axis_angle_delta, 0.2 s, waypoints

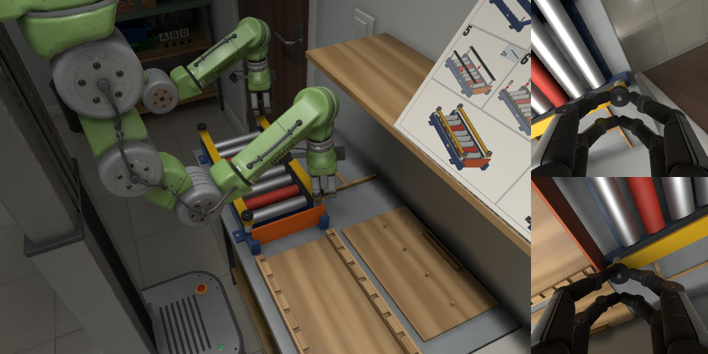R 490 -173 110, 13 -3 -99, 46 89 3, 23, tips 17 -20 146, 18 19 146, -18 6 142, -18 -6 142. L 492 227 110, 7 -3 -100, 47 88 0, 23, tips 19 19 146, 18 -20 146, -18 -6 142, -18 6 142. Base. Camera 118 -758 799, 25 69 -68, 92 -39 -5

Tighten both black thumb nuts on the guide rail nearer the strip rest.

right position: 0.0 0.0 0.0; rotation: 0.21 0.02 -0.98 0.4; gripper: 2.5; thumb: 0.0 -0.1 0.0; index: 0.0 0.0 0.0; middle: 0.0 0.2 0.0; ring: 0.0 -0.2 0.0
left position: 0.1 0.0 0.0; rotation: -0.22 0.11 0.97 0.1; gripper: 2.4; thumb: 0.1 0.1 0.0; index: 0.0 -0.1 0.0; middle: 0.0 0.0 -0.1; ring: 0.0 0.1 0.0
base: 0.0 0.0 0.0
